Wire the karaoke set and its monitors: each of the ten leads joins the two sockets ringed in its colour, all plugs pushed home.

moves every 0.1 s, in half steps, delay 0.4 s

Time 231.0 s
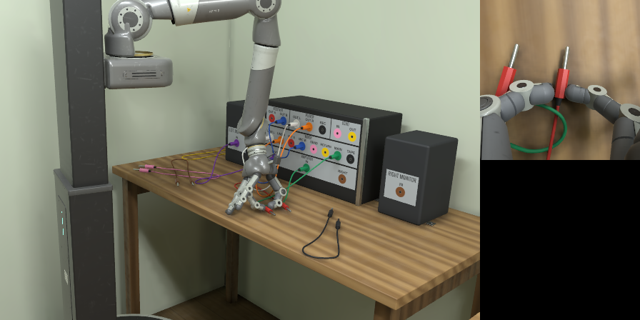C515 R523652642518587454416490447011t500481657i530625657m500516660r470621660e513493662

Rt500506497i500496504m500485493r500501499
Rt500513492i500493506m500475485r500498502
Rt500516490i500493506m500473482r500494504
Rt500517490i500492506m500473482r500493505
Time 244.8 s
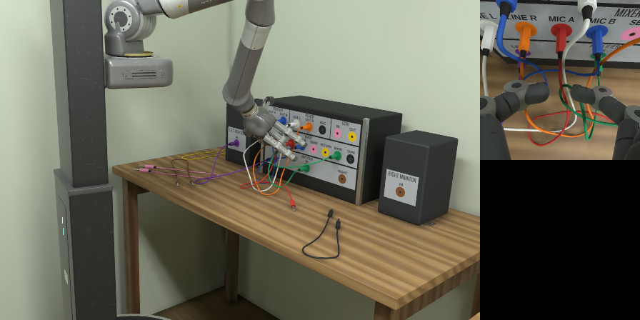C515 R530614703550573546566502425024t500475658i530624657m500523660r470625657e509478625

R466470449490516512500
R476480460492518512500
R493496475495520508500
R502506482495526508500
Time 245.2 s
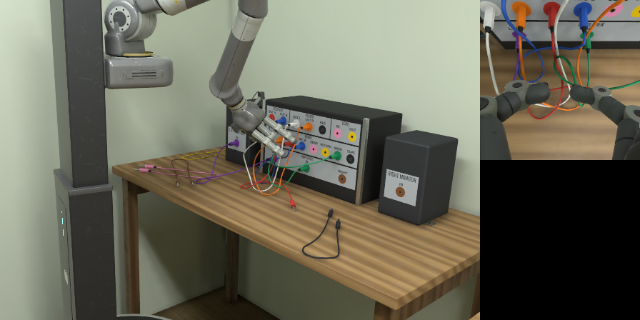C515 R521609692552576539560500420023t500476658i530624657m500522660r470625657e506471621

R506510481493532509500
R503510480493534509500
R502510478495534510500
R504510475495532510500
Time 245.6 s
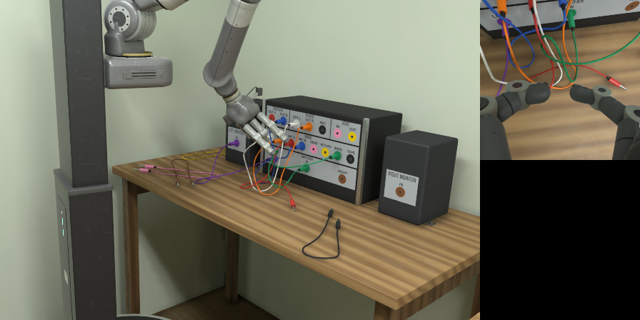C515 R517606683550583526545500411023t500476657i530624657m500522660r470625657e501461624

R505508474496532512500
R504506475496534512500
R504506475496534512500
R506506476497532514500
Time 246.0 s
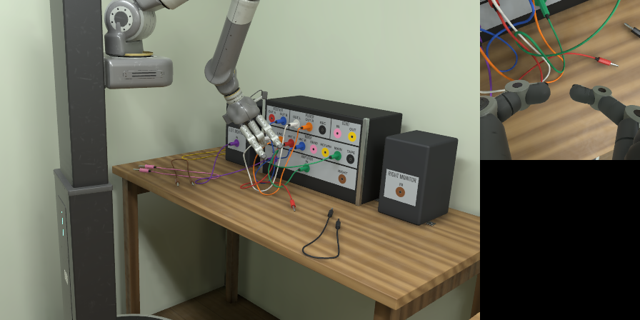C515 R518608678549586511524499403023t500476657i530625657m500522660r470625657e502460629

R505506474499532513500
R505504474499532513500
R505506474500532513500e495490504
R506506476500532513500e497494497
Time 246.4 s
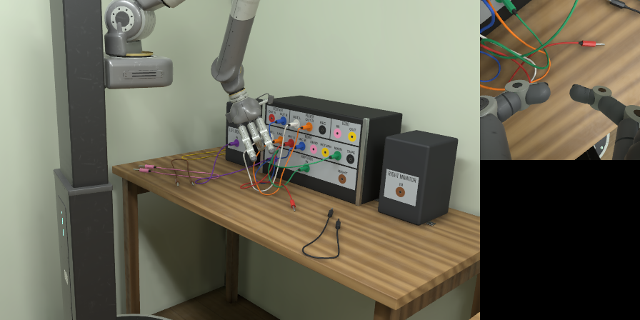C515 R518610672542591497498498400023t500476657i530625657m500522660r470625657e500457634

R508506476503532514500e496496500
R508506476503532514500e497496499
R509508478502532512500
R509510479504534511500
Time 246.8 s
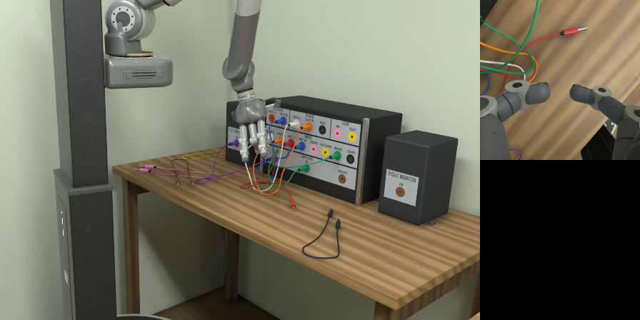C515 R520612666529595488470497405023t500476657i530624657m500522660r470625657e499455636

R512510481504534511500
R513508482506532511500
R511508485508532510500
R513508484508532510500
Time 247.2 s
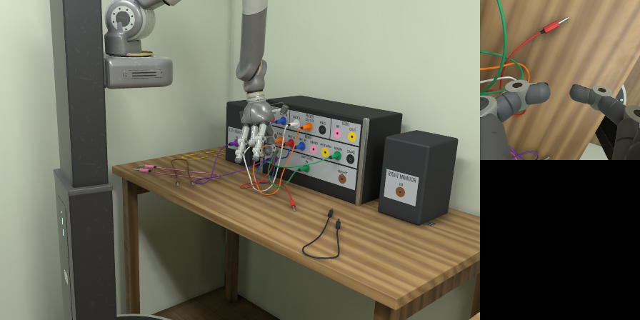C515 R521613661518597485450496413023t500476657i530624657m500522660r470625657e499454636

R516508485508532510500e505522456
R518508487508532510500e504524449
R517506487510532509500
R518506487512532508500
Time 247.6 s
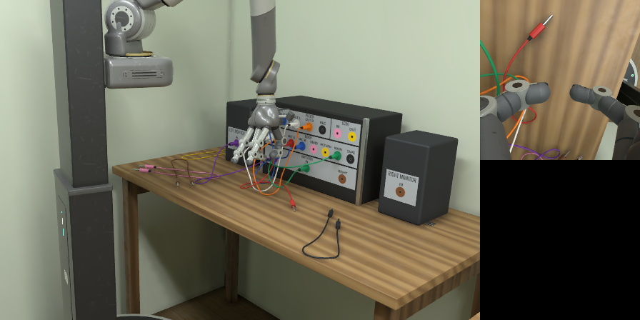C515 R524615658506599487430495429023t500476657i530624657m500522660r470625657e500456632

R520506490511532507500
R520506490513532506500
R521506492513532506500
R522508490515532505500
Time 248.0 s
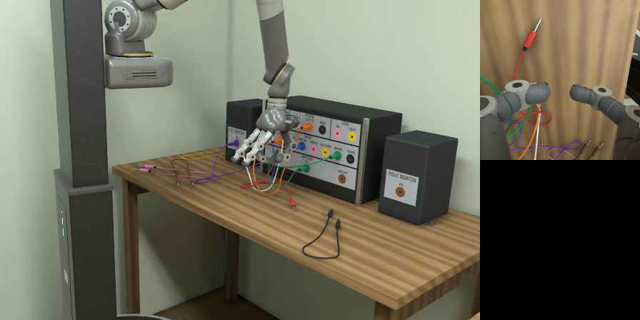C515 R527617655496600493414493449023t500476657i530625657m500522660r470625657e500461622

R523512493515530505500
R523516493514530503500
R526520496516532503500
R530532500516532503500
